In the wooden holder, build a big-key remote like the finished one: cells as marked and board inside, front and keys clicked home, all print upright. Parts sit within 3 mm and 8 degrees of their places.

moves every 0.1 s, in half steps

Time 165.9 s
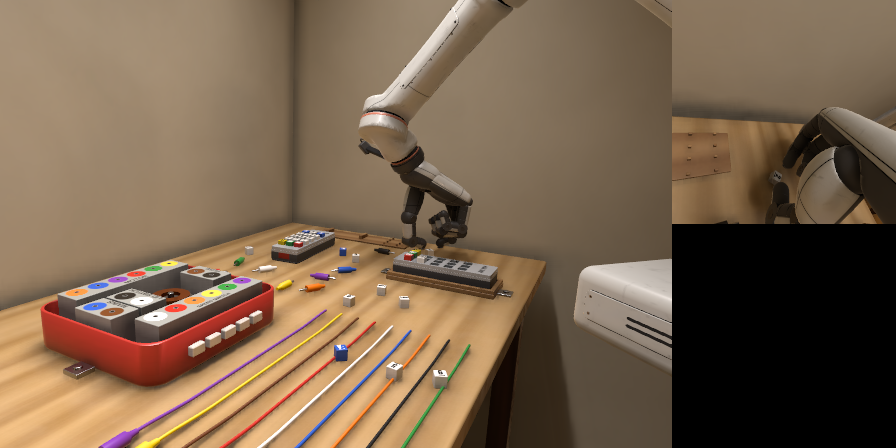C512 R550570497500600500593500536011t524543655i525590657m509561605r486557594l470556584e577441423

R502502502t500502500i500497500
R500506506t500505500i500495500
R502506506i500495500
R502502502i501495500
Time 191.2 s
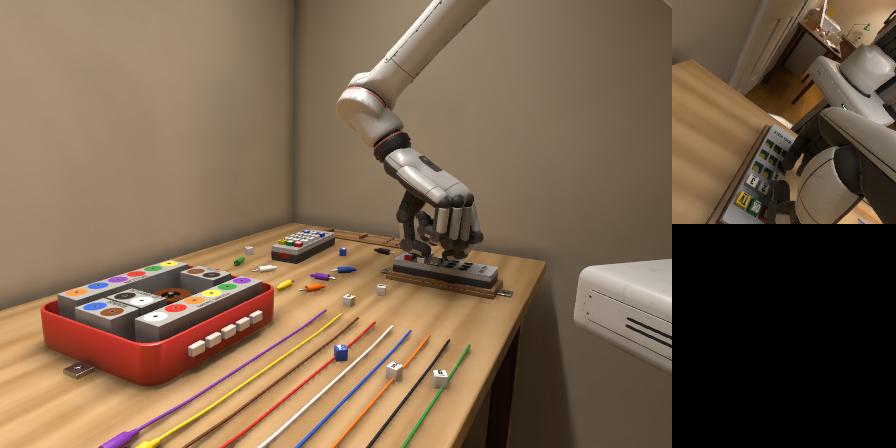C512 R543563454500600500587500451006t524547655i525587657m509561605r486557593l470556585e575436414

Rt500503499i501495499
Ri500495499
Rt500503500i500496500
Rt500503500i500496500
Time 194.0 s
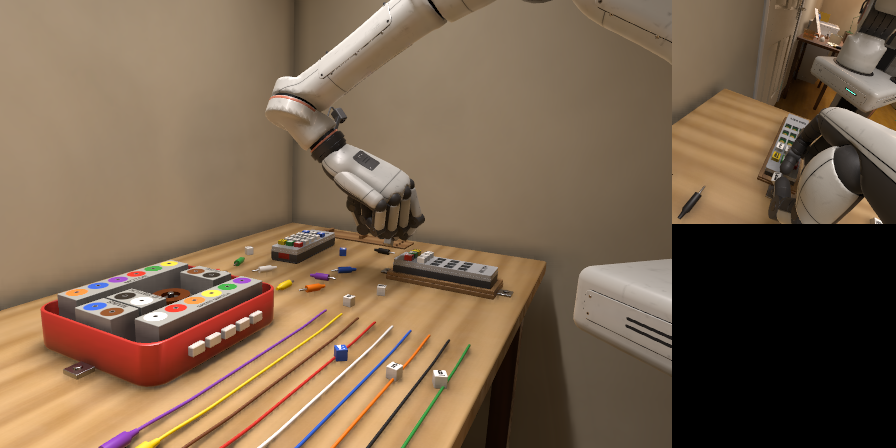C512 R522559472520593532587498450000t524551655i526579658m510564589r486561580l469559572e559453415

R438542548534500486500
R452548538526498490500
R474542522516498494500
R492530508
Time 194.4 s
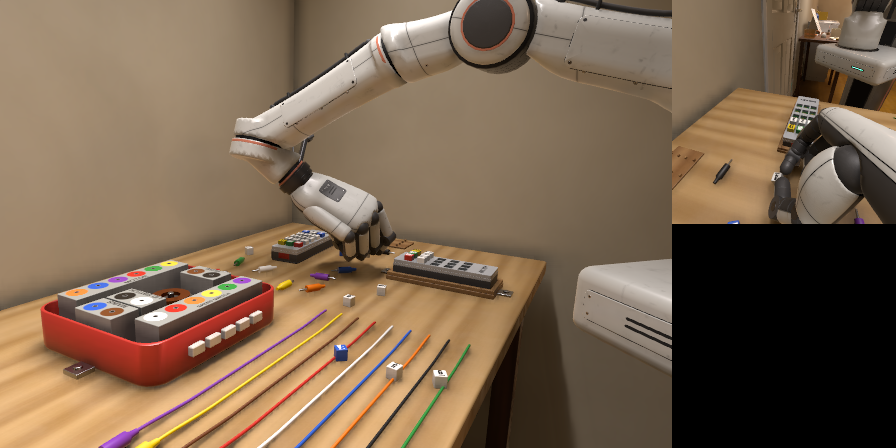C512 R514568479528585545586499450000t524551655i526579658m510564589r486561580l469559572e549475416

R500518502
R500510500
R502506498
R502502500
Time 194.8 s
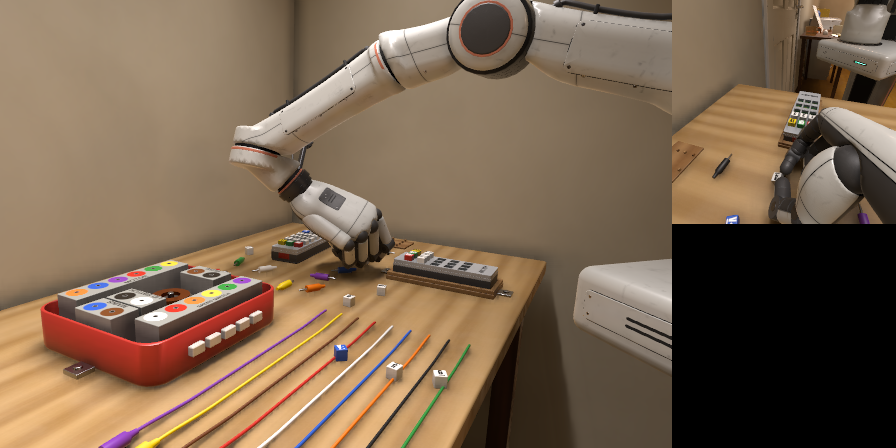C512 R514571479527585546587500450000t524551655i526579658m510564589r486561580l469559572e548477416

hold
hold
Rt501512494i502489494
Rt501505498i501495498
Rt500499500i500501500
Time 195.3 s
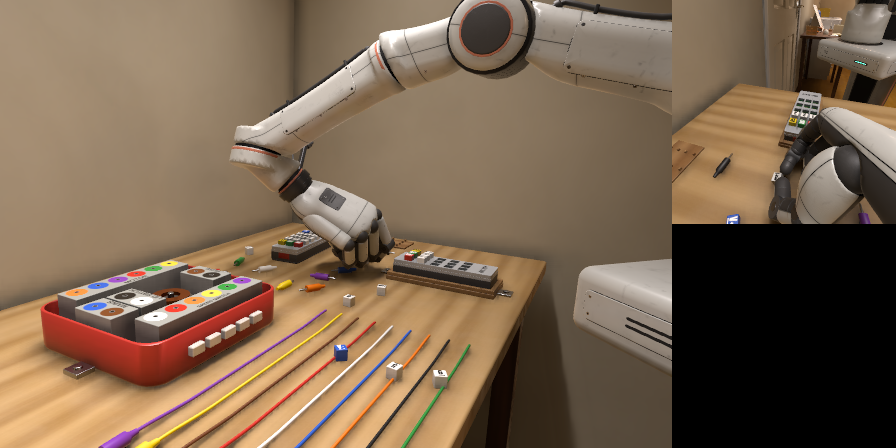C512 R514571479526585546587500450000t524551655i526579658m510564589r486561580l469559572e548477416

hold
Rt500498500i500502500
Rt500495500i499506500m500499504r500499502l500499502
Rt500491499i499510499m500498509r500500505l501496504
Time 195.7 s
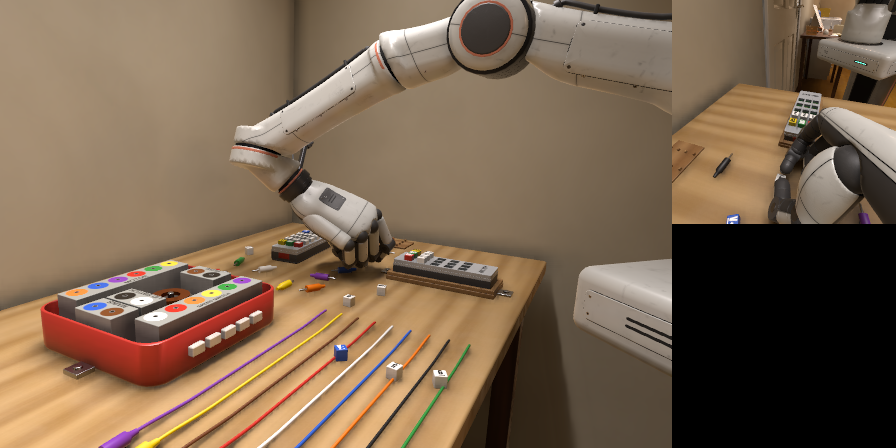C512 R514571479526585546587500450002t524549655i526581658m509563590r486561580l469559572e548477416

Rt500494499m500497511r500498505l501497507
Rm499499510r500498509l501499505
Rm499500507l501500503
Rr500498506l500500502
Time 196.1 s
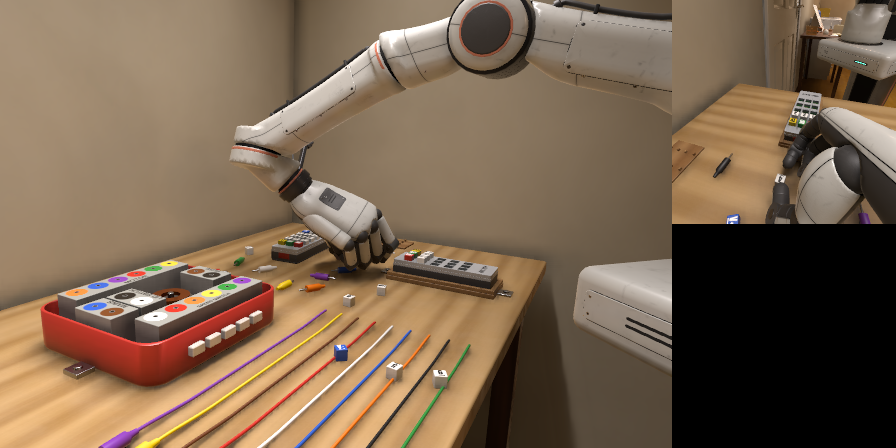C512 R514571479526585546587500450011t524543654i525590657m509561603r486558589l469556579e548477416

Rm500501502r500500503l500500502
Rr500500503l500500502
R502496498m500501501r500500502l501500502
R502492498l501500502
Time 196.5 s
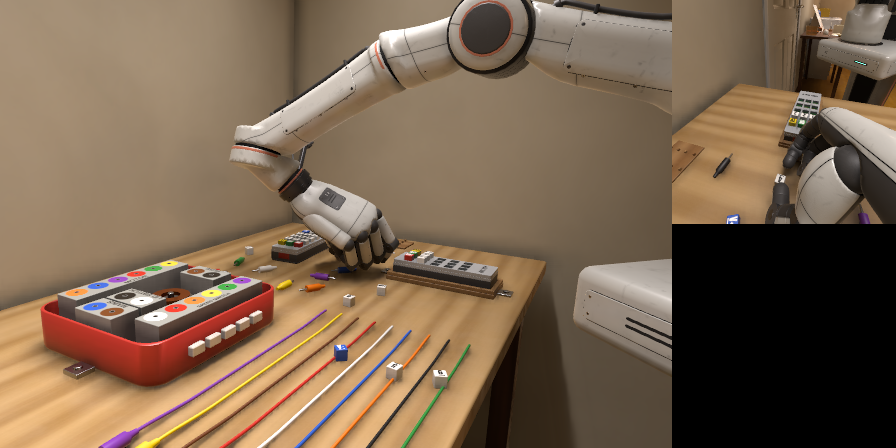C512 R514571479526585546587500450012t524543654i525590657m509562605r486558593l469556582e548477416

R502486502492500506500m500500501l501500503
R502482508484500510500
R504480516472500516500
R504482520460500524500
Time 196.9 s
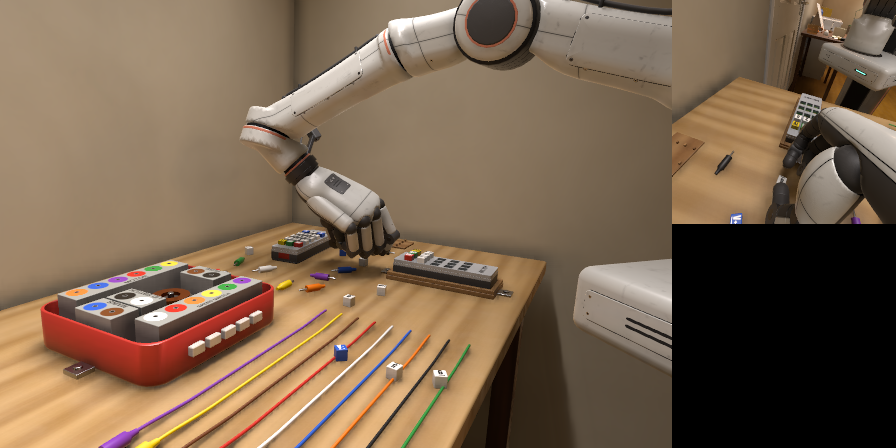C512 R513568481518593531587500450011t524543654i525590657m509562605r486557594l470556584e551474419

R504482524456500526500
R504486522456500526500
R504490518466500520500
R504494512478500514500
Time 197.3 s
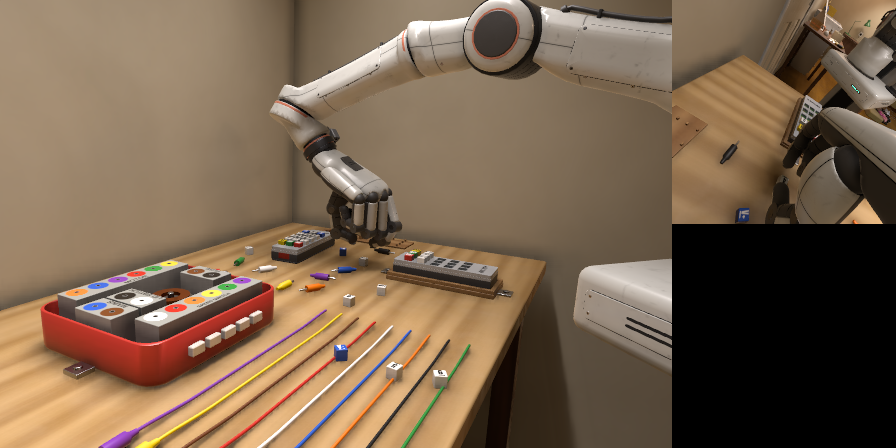C512 R513566484502600503587500450011t524543654i525590657m509562605r486557594l470556584e557476429

R500496504488500508500
hold
hold
hold
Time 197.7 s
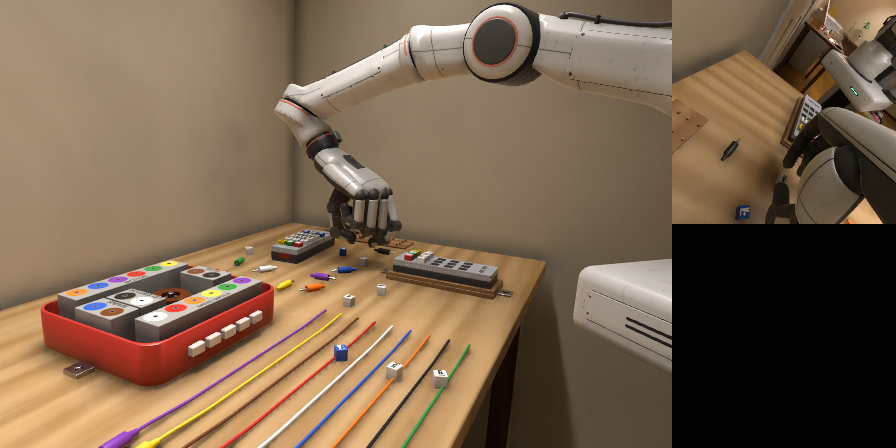C512 R512566484500600500587500450011t524543654i525590657m509562605r486557594l470556584e558478431

R504500492
R504504486
R502508476500504500500
R502514472
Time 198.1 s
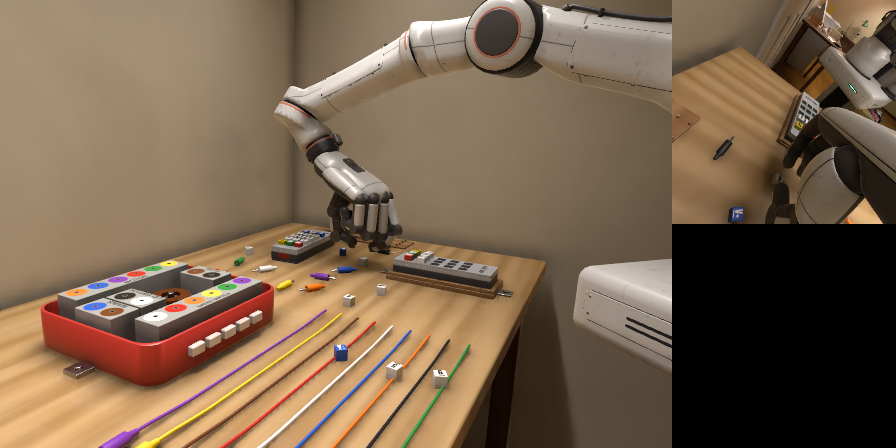C512 R513568480500600500586500449011t524543654i525590657m509562605r486557594l470556584e558475430

R502512480500502500500
R502510492
hold
hold
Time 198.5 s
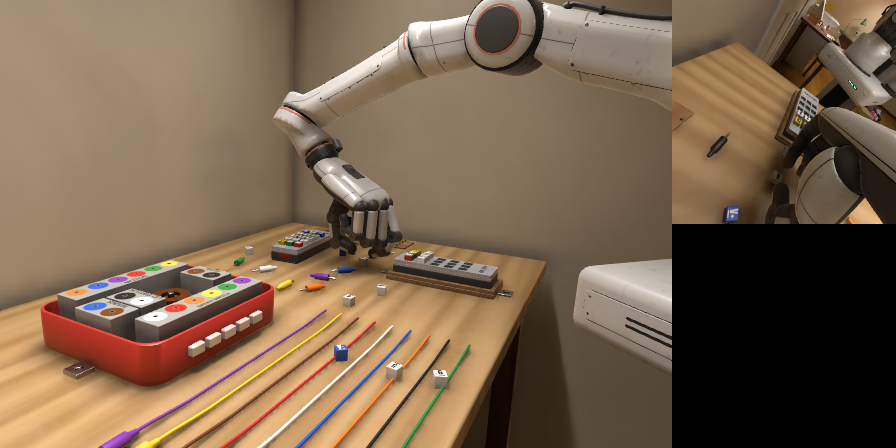C512 R512570479500600500586500448011t524543654i525590657m509562605r486557594l470556584e558474429

hold
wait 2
R506504500t500505500i500495500
R508508500
R508508498i500495500
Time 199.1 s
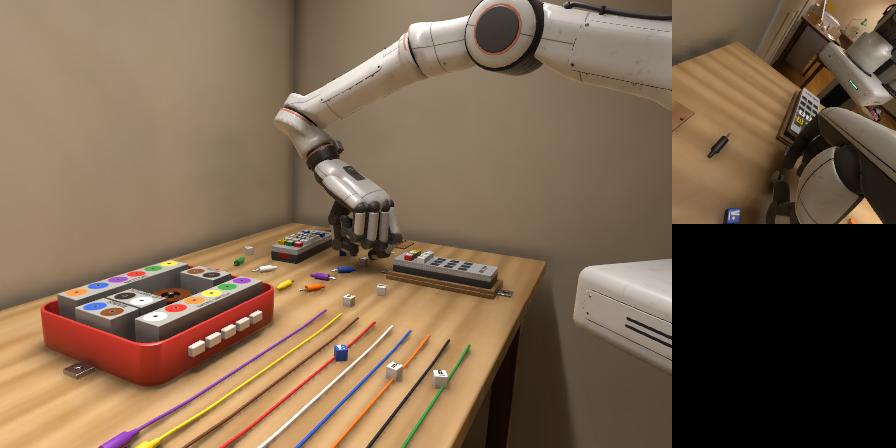C512 R513571479500600500586500448006t524547654i525587657m509562605r486557594l470556584e558474429

Rt500502500i501494499
R504498500t500502500
R502498500t500502500i501495500
Rt500503500i500495500
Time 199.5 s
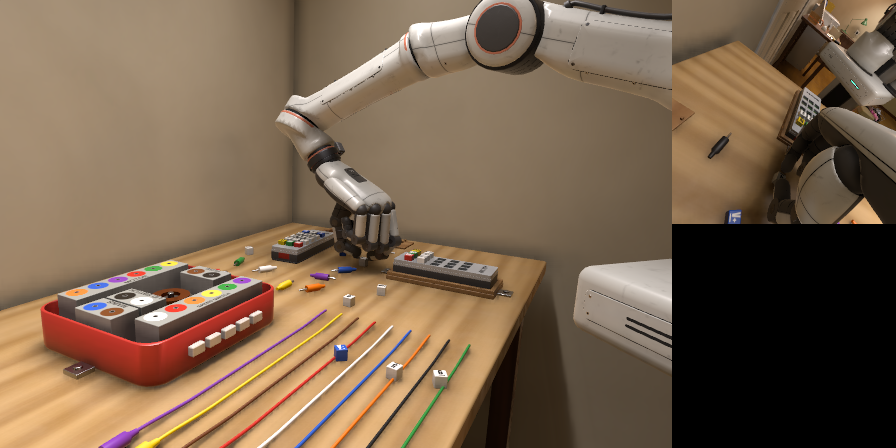C512 R513571479500600500586500448001t524549654i526582656m509562605r486557594l470556584e558474429

Rt500504500i500495500
Rt500504500i500495500
R504496498t500501499i500498499
R508486496t501505497i501494496m500500496r500500497l500500497
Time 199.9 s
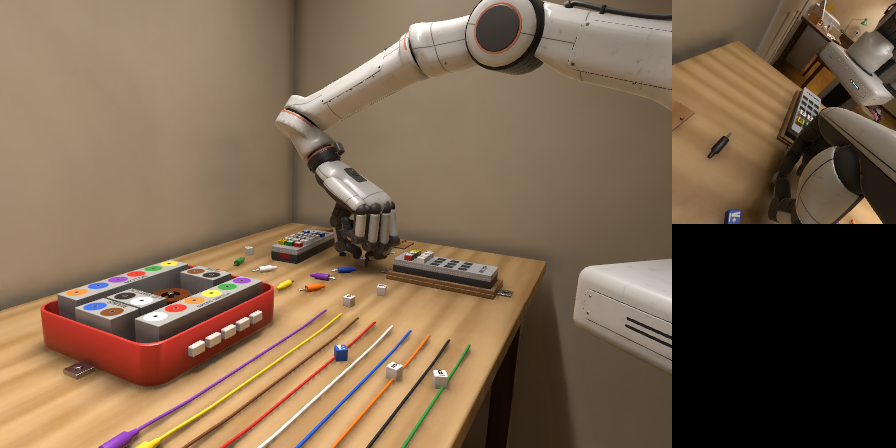C512 R514571479500600500586500448000t524550655i526580658m509561605r486557594l470556584e558474429

R512474490502502500500t501510494i502490493m500499495r500500496l501500496
R530458474i502489494r500500496
R548450456502502498500t501513494i502489494m500500495r500500496l501501496
R564450444504504498500t502513494m500500495r500500496
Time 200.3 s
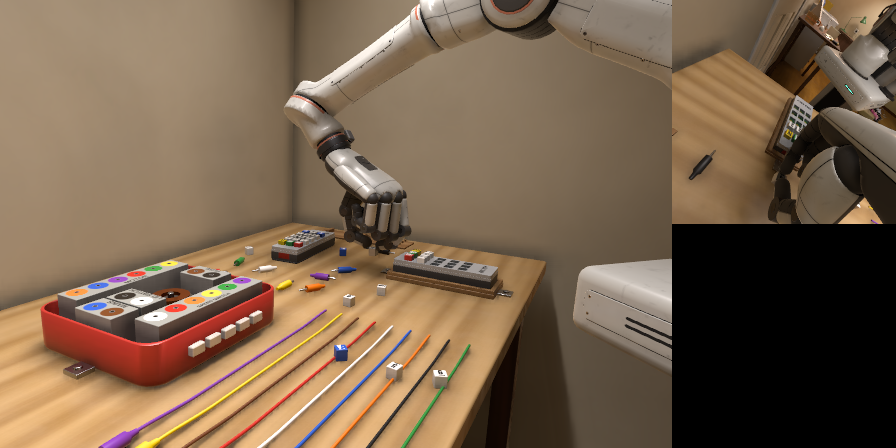C512 R519564474500600502585501447000t524550655i526579657m509561600r486557589l470556580e562459425

R574460436504504496500r500500496l501501497
R582474430502504496500m500500496r500501496l500501497
R582488430502504496500m500500496r500501496l500501497
R570498438502504494500
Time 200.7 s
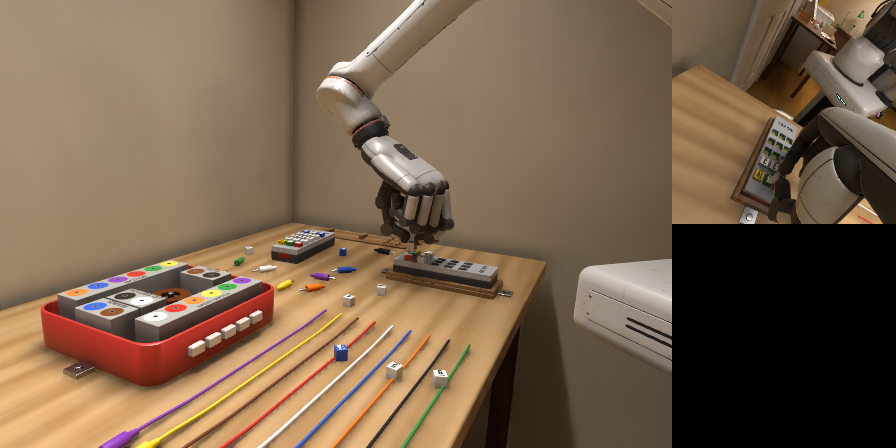C512 R536558460501600506584502445000t524550655i526579657m509561594r486558584l470558576e573439415

R550502454m500501497r499501496l500501497
R530504474
R514502490
R504502498m500502498r500502499l500501499
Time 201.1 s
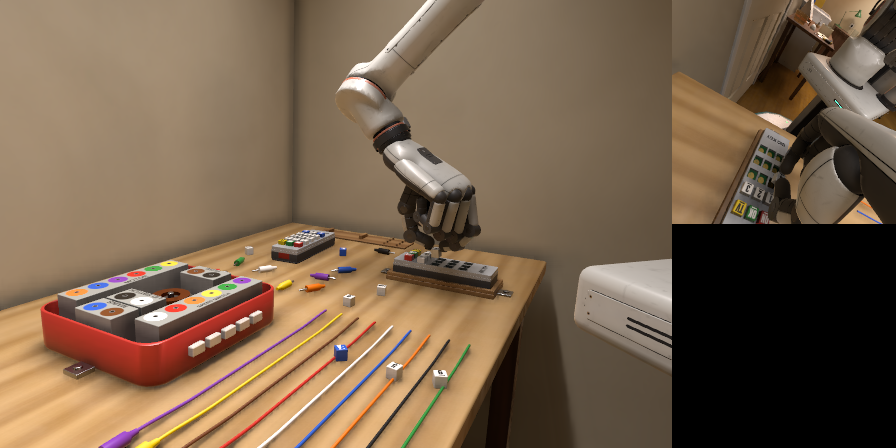C512 R543559454503600506583501444000t524550655i526579657m509562591r486558581l469559573e576434412

hold
hold
Ri502489495r499502499
hold
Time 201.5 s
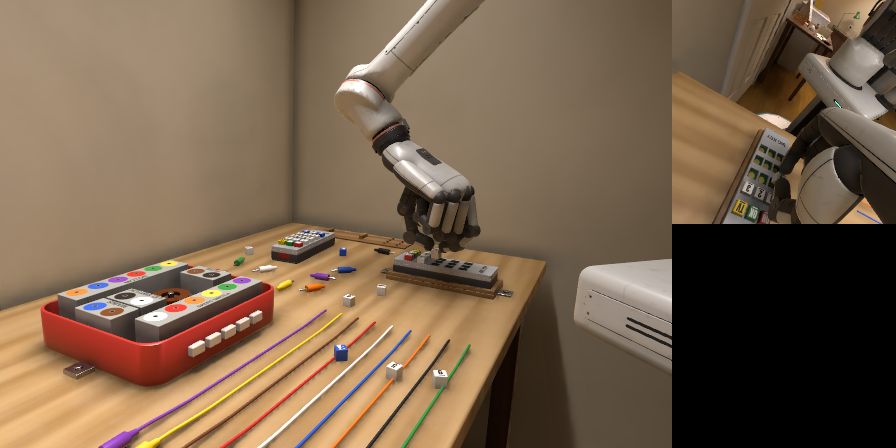C512 R543559454503600505583500444000t524550655i526579657m509564589r486560580l469560572e576434413

R502500498500496506500
R504504500498488514500
R506508500496486516500
R506508500496490512500
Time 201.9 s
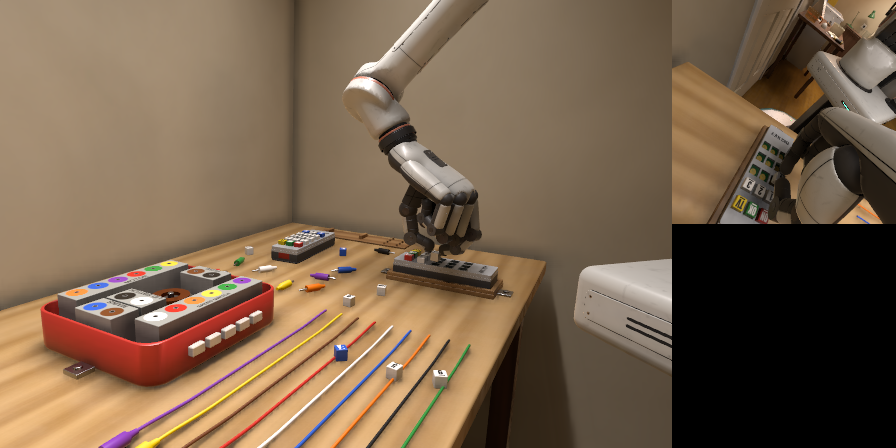C512 R543561454495600504586506450000t524550655i526579658m509564589r485561579l469560572e578432412

R504506500498496506500
R502506500
R502506500
R502504500
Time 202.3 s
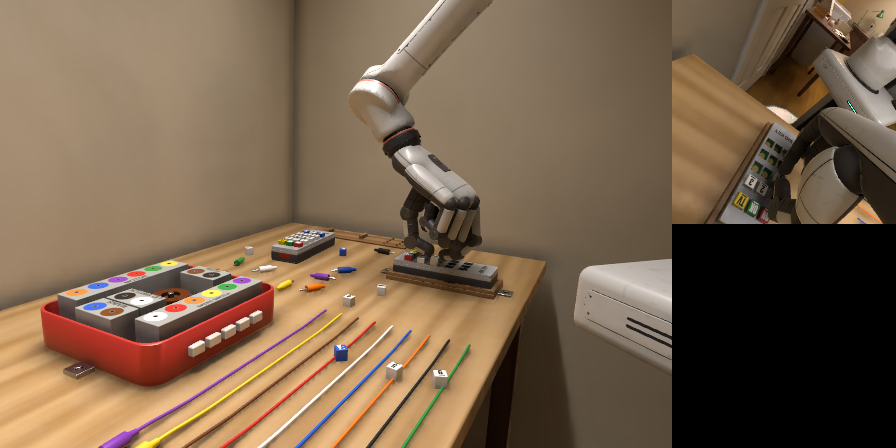C512 R543563454493600503587507451000t524550655i526579658m509564589r485561579l469560572e579432412

hold
R502500498
hold
hold
